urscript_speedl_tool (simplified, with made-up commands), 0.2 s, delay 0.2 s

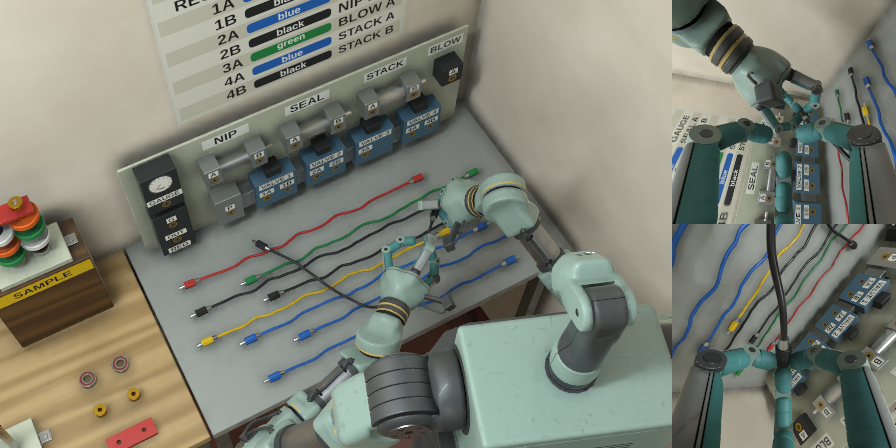R 189 1576 975, -42 80 44, -49 -60 62, 8, tips 0 -17 132, 13 7 133, -5 2 128. L 158 1530 867, 40 2 92, 59 76 -28, 29, tips 0 23 133, 19 -11 133, -19 -11 133. Base. Camera 1761, -1 86 51, 100 1 0

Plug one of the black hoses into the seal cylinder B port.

right: speedl(in_tool([-0.001, -0.001, -0.001, 0.00, 0.00, 0.00]), a=5)
right: rq_move(255)
right: set_thumb([0.000, 0.000, 0.000])
right: set_index([0.000, 0.000, 0.000])
right: set_middle([0.000, 0.000, 0.000])
left: speedl(in_tool([-0.057, 0.025, 0.108, 0.02, -0.11, -0.17]), a=5)
left: rq_move(203)
left: set_thumb([0.000, 0.000, 0.000])
left: set_index([0.000, 0.000, 0.000])
left: set_middle([0.000, 0.000, 0.000])
set_base([0.000, 0.000, 0.00])
